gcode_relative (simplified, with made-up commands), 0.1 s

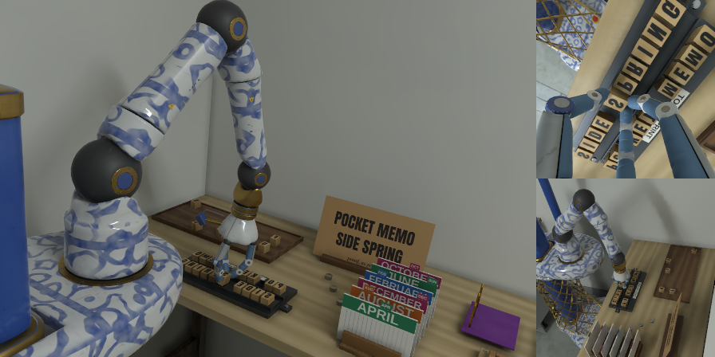R 384 -46 46, -8 14 -99, 100 0 -8, 21, tips 0 -33 147, 9 6 147, -9 6 148. Base. Camera -483 -601 611, 84 46 -30, 51 -86 10

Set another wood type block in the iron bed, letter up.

G91 G1 X1.3 Y-1.9 Z-0.7 A0.0 B0.0 C0.0 S6.0
